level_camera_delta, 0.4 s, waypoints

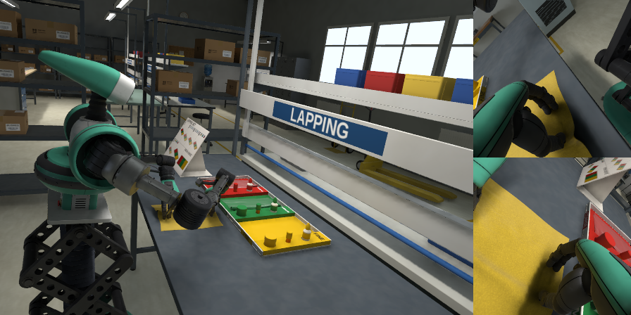R -52 625 1301, 0 100 0, -39 0 92, 39, tips 15 20 124, 24 74 125, 7 74 125, -10 41 66, -21 39 60. L -231 626 1237, 0 100 -1, -39 1 92, 39, tips 15 -20 124, 24 -74 126, 6 -73 125, -10 -40 66, -22 -39 59. Base. Camera 1491, 3 27 96, 99 -11 0

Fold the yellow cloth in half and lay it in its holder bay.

R500505500500500500499t501501500i500500501m499501500r500500500l500500500 L500504501500500500500t500500500i500499500m500500500r500500500l500500500 B500500500
